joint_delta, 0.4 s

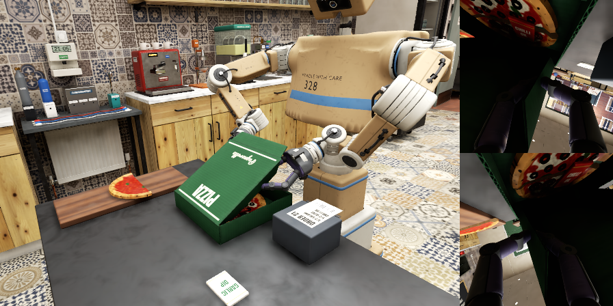R joints 83 17 -146 115 71 -71 -2, 479 -100 114, 89 27 -37, -13 92 36, 0, tips 0 -15 143, 0 -1 144. L joints 82 16 -146 115 72 -72 -4, 477 99 111, 89 -27 -38, 13 93 -36, 0, tips 0 13 144, 0 0 145. Torso joints 548. Base. Camera 953 637 465, -53 -77 -35, -81 58 -4

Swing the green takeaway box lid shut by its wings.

R516627588547216587556500t500519492i500477483 L517624580551236581549500t500480491i500529479 B500500500
